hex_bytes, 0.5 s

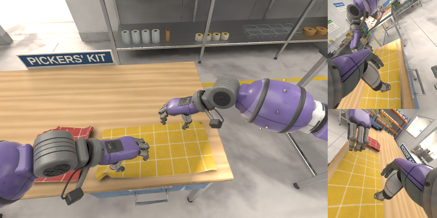R 38 475 303, -8 100 2, -95 -8 29, 60, tips 15 10 125, 21 84 126, 4 84 125, -12 84 122. L -94 473 162, 9 99 5, -88 10 -47, 59, tips 15 -10 124, 21 -84 125, 4 -84 125, -12 -85 122. Base. Head -5 52. Camera 1382, 0 79 62, 100 0 0

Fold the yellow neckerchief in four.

798AD09808C983145C6028008008008008008008008008008008008008B860496B71E849B5D624800800800800800800800800800800800800800800800800800
